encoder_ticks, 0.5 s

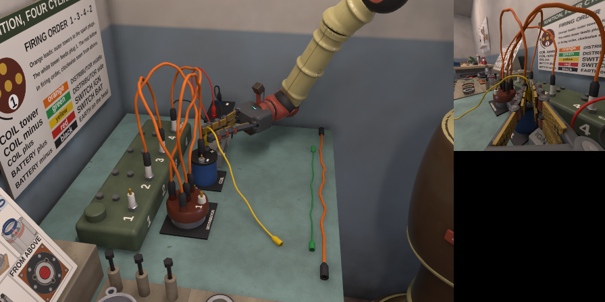R joints 77 41 65 48 101 85 25, 442 -553 919, 100 3 1, 3 -100 3, 12. Torso joints 268. Base. Camera 969 184 1471, -51 -65 -55, -78 62 0
2919,2510,2786,2589,3194,3018,2330,12,268,0,0,2048

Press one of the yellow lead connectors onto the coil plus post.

2920,2524,2784,2585,3188,3006,2328,7,268,0,0,2048
